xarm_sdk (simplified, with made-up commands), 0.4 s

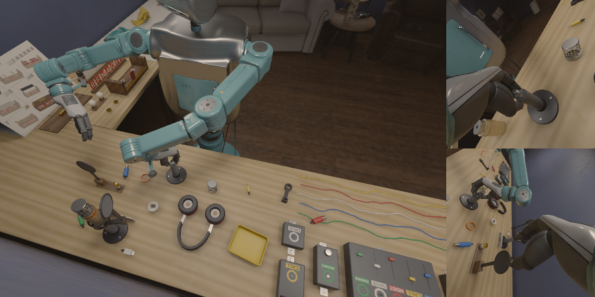R 489 -296 251, 39 3 -92, 43 88 21, 46, tips 15 16 124, 21 77 126, 4 78 126. L 434 -19 76, -1 0 -100, 89 -45 -1, 0, tips 5 -43 119, 17 -62 125, 4 -54 125. Base. Camera 834 302 823, -58 -15 -80, -26 97 0
right.set_servo_cartesian([488.5, -296.1, 250.9, 167.0, 19.1, 149.8])
right.set_gripper_position(408)
right.move_thumb(14.6, 16.3, 124.3)
right.move_index(21.1, 77.2, 125.5)
right.move_middle(4.2, 77.7, 125.6)
left.set_servo_cartesian([433.8, -18.9, 76.0, -179.5, 0.3, 63.0])
left.set_gripper_position(3)
left.move_thumb(4.6, -42.5, 119.1)
left.move_index(17.0, -61.8, 125.1)
left.move_middle(4.0, -54.0, 124.8)
base.move(0.0, 0.0, 0.0)

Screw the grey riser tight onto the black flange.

right.set_servo_cartesian([489.2, -295.2, 250.5, 167.0, 19.1, 149.8])
right.set_gripper_position(410)
right.move_thumb(14.7, 16.0, 124.4)
right.move_index(21.1, 77.3, 125.6)
right.move_middle(4.2, 77.8, 125.6)
left.set_servo_cartesian([438.7, -14.5, 76.1, -179.8, 0.0, 63.3])
left.set_gripper_position(173)
left.move_thumb(10.9, -28.8, 122.3)
left.move_index(17.4, -70.7, 124.9)
left.move_middle(4.1, -65.9, 125.0)
base.move(0.1, 0.0, 0.0)
